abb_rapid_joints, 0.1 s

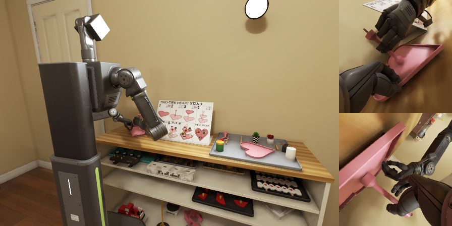R joints 7 25 -41 96 -40 9 -25, 515 -23 101, 98 17 -3, -17 98 1, 26, tips 12 20 105, 20 59 106, 6 58 106, -9 34 53, -18 32 48. L joints 17 24 -35 94 47 -48 -27, 503 64 24, 15 -13 -98, -58 79 -20, 0, tips 12 -35 104, 21 -44 105, 5 -44 105, -9 -36 47, -18 -35 43. Torso joints 771. Base. Camera -690 -647 463, 93 29 -22, 29 -96 -2
T_ROB_R: MoveAbsJ [7.1,25.0,-40.6,96.0,-39.9,8.7,-25.3], vmax, fine, tool0;
T_ROB_R: g_MoveTo 26.2;
T_ROB_R: Set_thumb [12.3,19.9,104.7];
T_ROB_R: Set_index [20.0,59.0,105.6];
T_ROB_R: Set_middle [5.7,58.5,105.7];
T_ROB_R: Set_ring [-8.7,34.0,52.8];
T_ROB_R: Set_little [-17.9,32.3,48.3];
T_ROB_L: MoveAbsJ [17.0,24.2,-35.2,93.6,46.9,-48.3,-27.1], vmax, fine, tool0;
T_ROB_L: g_MoveTo 0.0;
T_ROB_L: Set_thumb [12.4,-34.6,103.9];
T_ROB_L: Set_index [20.6,-43.7,104.7];
T_ROB_L: Set_middle [5.5,-43.8,104.5];
T_ROB_L: Set_ring [-8.8,-36.2,47.1];
T_ROB_L: Set_little [-18.4,-35.2,42.8];
Set_torso [771.1];
Set_base [0.0,0.0,0.0];

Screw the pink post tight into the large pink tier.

T_ROB_R: MoveAbsJ [7.1,25.1,-40.6,96.2,-39.9,8.6,-25.3], vmax, fine, tool0;
T_ROB_R: g_MoveTo 26.5;
T_ROB_R: Set_thumb [12.4,18.9,104.3];
T_ROB_R: Set_index [20.0,59.1,105.6];
T_ROB_R: Set_middle [5.7,59.0,105.7];
T_ROB_R: Set_ring [-8.6,34.0,55.3];
T_ROB_R: Set_little [-17.4,32.3,48.9];
T_ROB_L: MoveAbsJ [17.0,24.1,-35.3,93.4,46.8,-48.2,-27.3], vmax, fine, tool0;
T_ROB_L: Set_thumb [18.5,-70.4,80.5];
T_ROB_L: Set_index [15.6,-28.5,96.6];
T_ROB_L: Set_middle [3.6,-26.7,93.3];
T_ROB_L: Set_ring [-8.9,-36.5,47.1];
T_ROB_L: Set_little [-18.0,-34.8,43.2];
